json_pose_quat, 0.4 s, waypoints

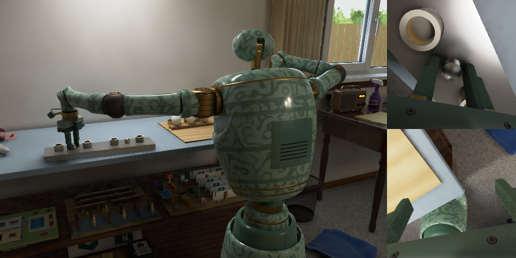R 459 -369 171, 0 1 -100, -33 -94 -1, 110. L 462 682 44, 0 -1 -100, 69 -72 1, 33. Base. Camera -985 778 522, 87 -40 -28, -41 -91 1
{"right": {"position": [0.459, -0.369, 0.171], "rotation": [0.004, -0.986, 0.169, 0.002], "gripper": 0.110}, "left": {"position": [0.462, 0.682, 0.044], "rotation": [0.003, 0.929, 0.371, 0.000], "gripper": 0.033}, "base": [0.000, 0.000, 0.000]}

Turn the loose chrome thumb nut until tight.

{"left": {"position": [0.462, 0.683, 0.044], "rotation": [0.004, 0.652, 0.759, -0.003]}}
